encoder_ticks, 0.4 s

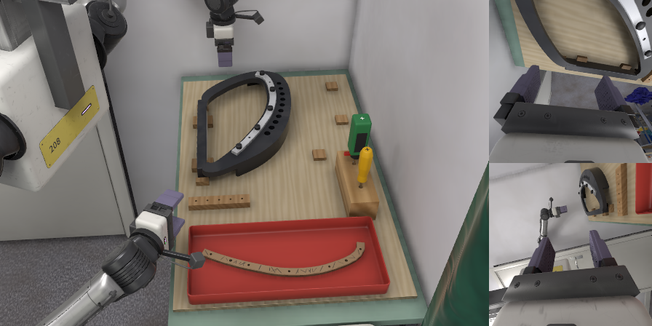R joints 15 44 -34 133 99 -43 43, 344 -69 244, 5 99 -14, -1 -14 -99, 60. L joints 49 117 -71 129 92 -64 37, 229 537 228, 0 0 -100, 38 -93 0, 94. Torso joints 360. Base. Camera 738 -718 1084, -25 68 -69, 95 33 -2
2216,2549,1663,3558,3180,1562,2533,60,2604,3384,1236,3519,3100,1317,2464,94,360,0,0,2048

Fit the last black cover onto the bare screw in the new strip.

done
